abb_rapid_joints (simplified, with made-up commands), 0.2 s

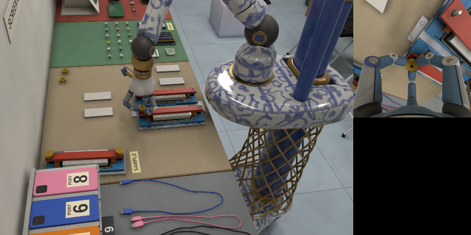R joints 27 43 41 118 -49 37 -139, 460 45 53, 0 0 -100, -99 -12 0, 21, tips 0 -20 132, 16 8 132, -16 9 131. Torso joints 580. Base. Camera 584 1027 892, -19 -73 -66, -98 19 7
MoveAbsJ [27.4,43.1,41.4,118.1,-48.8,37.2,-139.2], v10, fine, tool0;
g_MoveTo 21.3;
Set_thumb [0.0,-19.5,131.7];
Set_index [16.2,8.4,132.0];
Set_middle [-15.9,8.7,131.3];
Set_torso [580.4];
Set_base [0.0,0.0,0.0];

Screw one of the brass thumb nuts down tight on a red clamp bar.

MoveAbsJ [27.1,43.3,41.0,118.1,-49.1,36.9,-138.9], v20, fine, tool0;
g_MoveTo 5.7;
Set_thumb [0.0,-16.1,130.5];
Set_index [11.9,5.4,129.5];
Set_middle [-12.4,6.6,129.2];
